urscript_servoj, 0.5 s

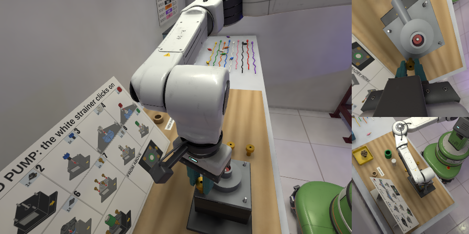R joints 18 85 -102 98 -97 79 17, 714 241 140, 0 0 -100, -90 43 0, 23. Torso joints 449. Base. Camera 691 446 494, 23 -74 -63, -97 -21 -10
servoj([0.3222, 1.4828, -1.7732, 1.7176, -1.6862, 1.3867, 0.2901])
rq_move(192)
set_torso([0.449])
set_base([0.000, 0.000, 0.0000])

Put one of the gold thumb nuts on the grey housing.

servoj([0.3344, 1.4291, -1.7232, 1.7205, -1.7346, 1.4399, 1.4178])
rq_move(225)
set_torso([0.447])
set_base([0.000, 0.000, -0.0001])
